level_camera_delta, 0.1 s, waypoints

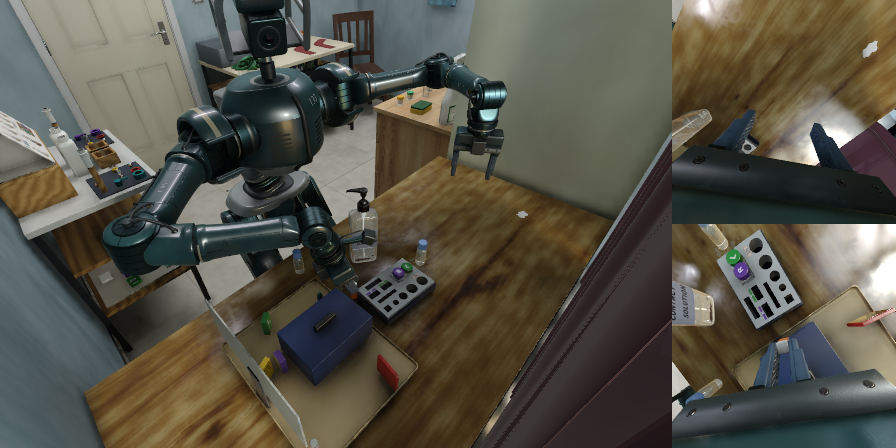R 5 606 501, 31 94 12, 35 0 -94, 15. L 342 510 799, 0 100 0, 96 0 -29, 78. Base. Camera 744, -3 65 76, 100 5 0

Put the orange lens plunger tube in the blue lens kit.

R533501503500486499499 L500500500500500500500 B501499500
